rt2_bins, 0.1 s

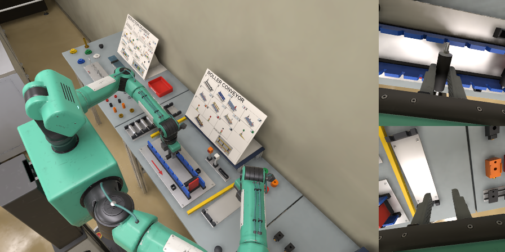R 517 -379 178, -1 -1 -100, -8 -100 1, 36. L 442 43 98, 0 -1 -100, -1 -100 1, 21. Base. Camera 79 -618 1217, 37 52 -77, 80 -60 -1

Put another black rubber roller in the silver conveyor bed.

0 128 128 128 128 128 128 172 128 128 126 128 128 128 255 128 128 128
